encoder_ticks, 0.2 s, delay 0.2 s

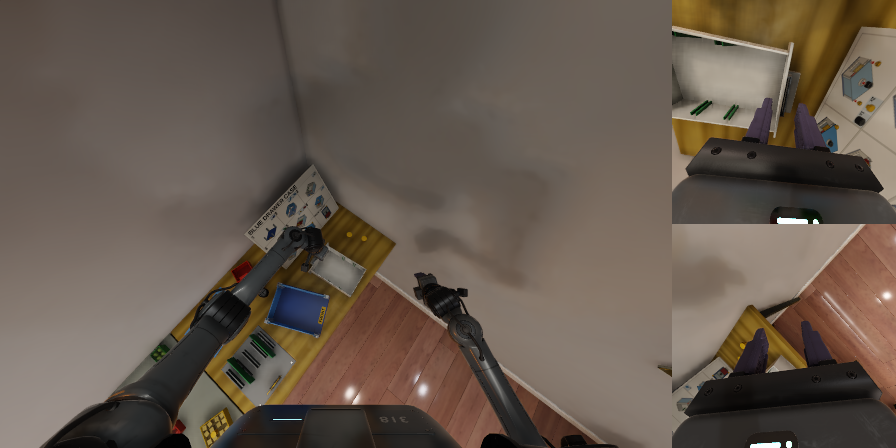R joints -31 26 -7 113 -10 -59 -72, 316 -311 999, 36 -9 -93, -91 -26 -33, 48. L joints 25 6 -42 51 -44 -59 45, 445 80 903, 0 0 -100, 54 84 0, 33. Torso joints 739. Base. Head 0 69. Camera 216 0 1846, 36 0 -93, 0 -100 0
1698,2344,1967,3330,1935,1382,1232,48,2335,2113,1565,2625,1552,1375,2561,33,739,0,0,2048,2048,2829

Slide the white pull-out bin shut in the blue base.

1698,2344,1968,3330,1934,1383,1232,48,2350,2096,1536,2555,1604,1423,2524,33,738,0,0,2048,2048,2829
